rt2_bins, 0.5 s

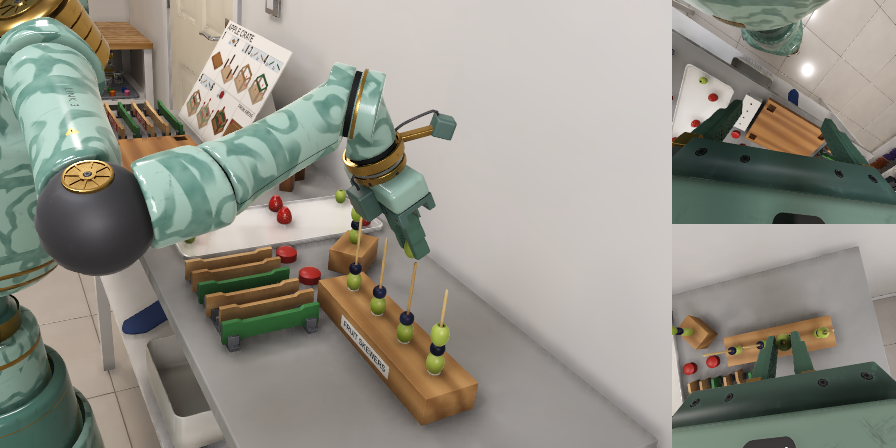R 327 -584 190, 46 -18 -87, -34 -94 1, 20. L 255 138 282, 0 0 -100, 0 100 0, 110. Base. Camera -282 -969 548, 69 58 -43, 67 -74 8

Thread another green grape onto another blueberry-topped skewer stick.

0 130 126 114 128 127 128 213 128 128 128 128 128 128 0 128 128 128
